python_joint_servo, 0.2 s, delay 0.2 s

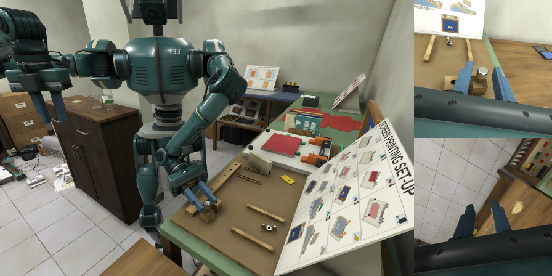R joints 95 63 -76 122 -78 104 -120, 367 -254 293, 1 0 -100, -1 100 0, 29. L joints 85 -2 -141 96 -144 106 154, 487 129 71, 80 53 -28, 55 -83 0, 34. Torso joints 475. Base. Camera 885 87 450, -90 10 -42, 12 99 -1
right.servo_j([1.666, 1.101, -1.320, 2.125, -1.359, 1.822, -2.091])
right.gripper.move(0.029)
left.servo_j([1.489, -0.027, -2.458, 1.679, -2.515, 1.845, 2.692])
left.gripper.move(0.034)
torso.move(0.475)
base.move(0.000, 0.000, 0.000)

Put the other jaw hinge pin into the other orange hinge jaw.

left.servo_j([1.489, -0.025, -2.460, 1.675, -2.518, 1.840, 2.690])
left.gripper.move(0.000)
